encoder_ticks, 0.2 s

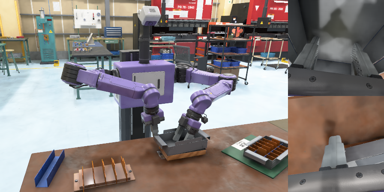R joints 116 40 65 119 -52 -77 93, 411 -78 55, 1 17 -99, -1 99 17, 0. L joints 90 34 88 98 -57 -77 -7, 495 8 48, 0 -42 -91, 100 0 0, 62. Torso joints 635. Base. Camera 1256 -462 560, -89 34 -32, 35 94 2
3364,2505,2789,3403,1461,1173,3107,0,3071,2437,3044,3166,1400,1173,1968,62,635,0,0,2048

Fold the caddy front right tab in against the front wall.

3346,2463,2800,3352,1470,1179,3094,0,3054,2430,3037,3158,1378,1192,1960,63,634,0,0,2048
